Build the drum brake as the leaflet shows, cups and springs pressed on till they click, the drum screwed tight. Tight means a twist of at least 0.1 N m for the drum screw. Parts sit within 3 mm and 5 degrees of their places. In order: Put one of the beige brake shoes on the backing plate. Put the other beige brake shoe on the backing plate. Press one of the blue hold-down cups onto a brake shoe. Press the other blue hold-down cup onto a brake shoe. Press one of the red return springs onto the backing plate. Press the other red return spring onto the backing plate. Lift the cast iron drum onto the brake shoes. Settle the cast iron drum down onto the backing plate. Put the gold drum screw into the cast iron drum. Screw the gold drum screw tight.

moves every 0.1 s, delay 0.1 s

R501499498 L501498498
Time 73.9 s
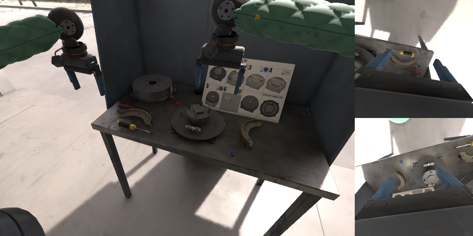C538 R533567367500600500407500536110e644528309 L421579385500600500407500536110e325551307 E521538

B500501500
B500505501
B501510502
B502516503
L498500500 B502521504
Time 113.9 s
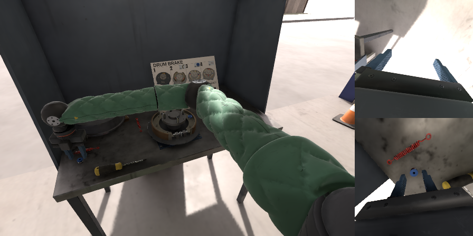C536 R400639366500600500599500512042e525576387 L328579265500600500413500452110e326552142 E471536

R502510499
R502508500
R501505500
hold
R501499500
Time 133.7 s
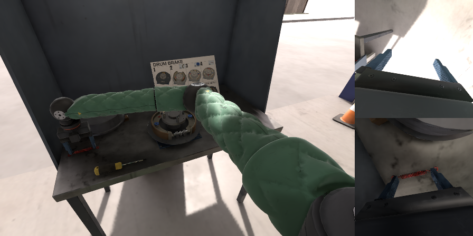C536 R397642379500600500591500541084e524578387 L328579265500600500413500452110e326552142 E471536

hold
R501499500500500500460
R502499500500500500460
R502498499500500500460
R501498499500500500460
R501499500500500500490
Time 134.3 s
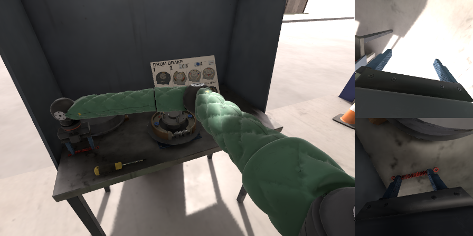C536 R397643379500600500591500541069e523578387 L328579265500600500413500452110e326552142 E471536

R501498500500500500490
R501498500501500500490
hold
hold
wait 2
R503491500
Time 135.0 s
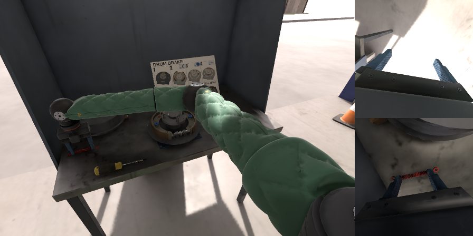C536 R397643380500600501591499541069e523578387 L328579265500600500413500452110e326552142 E471536

R507482500
R517476503
R529475505e522489506
R542472508499500500500e534486508
R551469511
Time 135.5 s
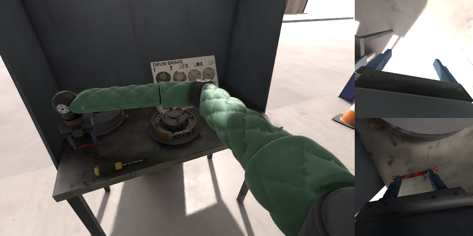C536 R406633381500600501591499541069e535572390 L328579265500600500413500452110e327552142 E471536

R554470511
R556470511499501500500
R556472512
R558474512
R558476512
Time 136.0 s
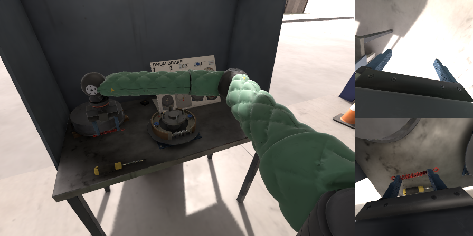C536 R434618388499600500591501540069e564565392 L328579265500600500413500451110e326552142 E471536

R560477513500501499500e552490494
R559480512e551489492 Le498497505
R559482512499501500500e550490490
R562486513 Le498502506
R560486513
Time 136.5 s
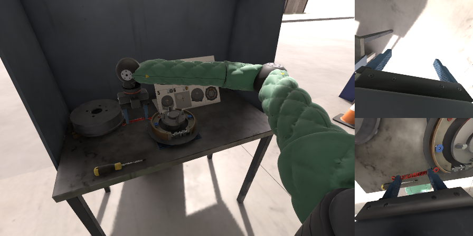C536 R465606395499600500592501539069e595557386 L327577265500600500413500451110e325551142 E471536

R561492513500501500500
R562502512
R553508511
R544516509
R533527507
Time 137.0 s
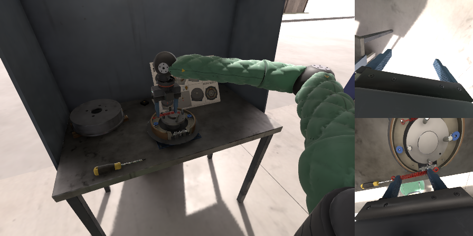C536 R495608402499600500592501539069e621560375 L327579265500600500413500451110e325552142 E471536

R522532504
R513533502
R506528501
R503517500
R501506499
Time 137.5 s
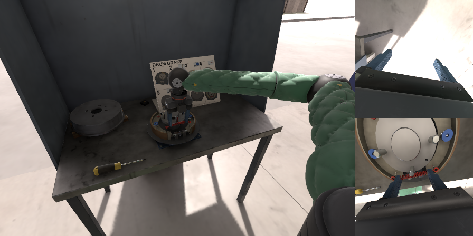C536 R503624404500600499592501538069e626565372 L327579265500600500413500452110e325552142 E471536

hold
hold
hold
R501499500
hold
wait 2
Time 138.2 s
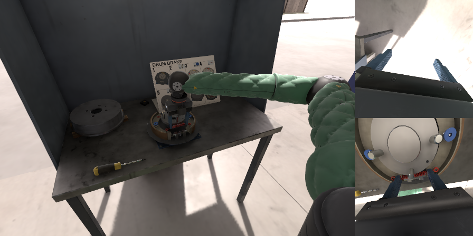C536 R503625403499600500592501538069e626565372 L327579265500600500413500452110e325552142 E471536

R501499499
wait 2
R501500500500501500500
R500501500500501499500
R500502499
R501503499
R502505499
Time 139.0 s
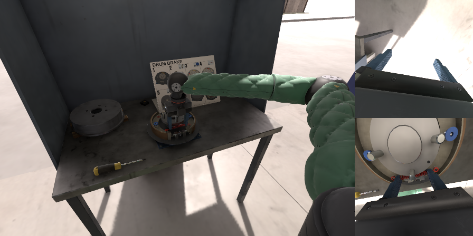C536 R503626403501600500593500538069e625566372 L327579265500600500413500452110e325552142 E471536

R501505499
R501505500
R501504500
R501504500
R501504499
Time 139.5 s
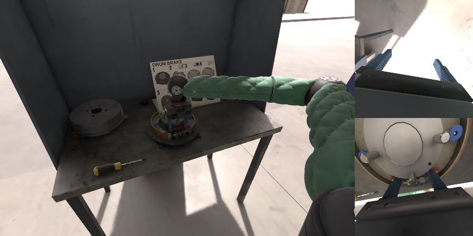C536 R503629403501600500593500538069e625567372 L327579265500600500413500452110e325552142 E471536

R501505499
R501507500
R501509500
R501511500
R501500500
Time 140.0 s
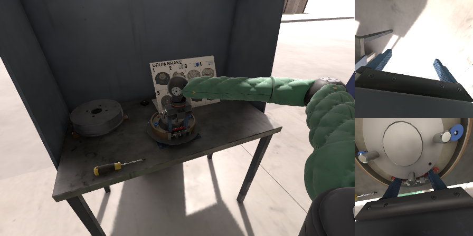C536 R503630404500600500593500538069e625567373 L327579266500600500413500451110e325552143 E471536

hold
hold
hold
hold
hold
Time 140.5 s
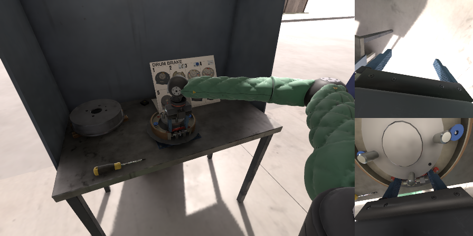C536 R503630403501600499593500538069e625567372 L327579265500600500413500452110e325552142 E471536

R501499500501500501510 L503492500
R501497500501500500506 L505487502
R501487500500500500500 L514490509
R499473500 L524496518
R496459502500499500500 L536502528501501501500
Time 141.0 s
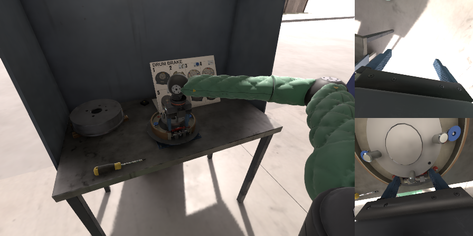C536 R503624404500600500593500538075e625566372 L332576269500600500413500452110e323549147 E471536

R491451504500496500500 L544507536503501501500
R483449507500492500500e478484515 L549511542506502501500e488477541
R474454511500488500500e469484518 L550513545508504501500e490474545
R463460516500484500500 L549514546510505502500
R455467519500480500535 L547516547511505502500
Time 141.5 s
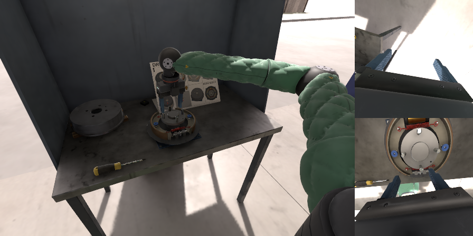C536 R491600409500600500585500553075e613558379 L356582292497599510410502456110e318537167 E471536

R448475522500477501500 L546517549511505502500
R446485523500477501500 L545516549511505503500e495482559
R444492523501476500500 L544516549511505503500e498483562
R442495524501475500500 L544516551511505503500e500488567
R443501525501476501500 L541518552511505503500e502493568
